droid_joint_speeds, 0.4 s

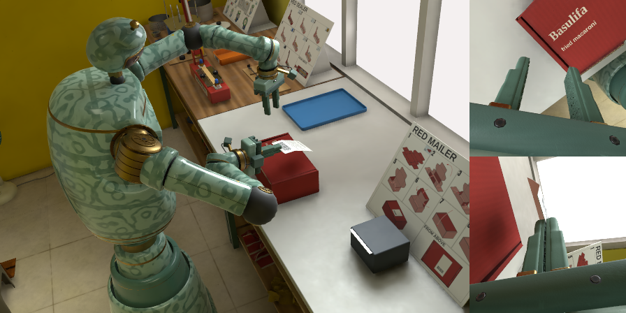R joints 72 34 -105 128 5 -105 41, 493 -69 956, 97 20 -15, 15 3 99, 0. L joints 107 22 -98 81 131 -104 34, 549 102 999, 0 -1 -100, -84 -55 0, 40. Torso joints 301. Base. Camera 66 -1258 1845, 19 79 -58, 94 -32 -13

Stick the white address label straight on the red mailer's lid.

[-0.08, -0.56, 0.17, -0.31, 0.22, -0.17, -0.12, 1.00, 0.00, 0.00, 0.00, -0.01, 0.00, 0.00, 0.00, 0.63, 0.000, 0.000, 0.000, 0.000]
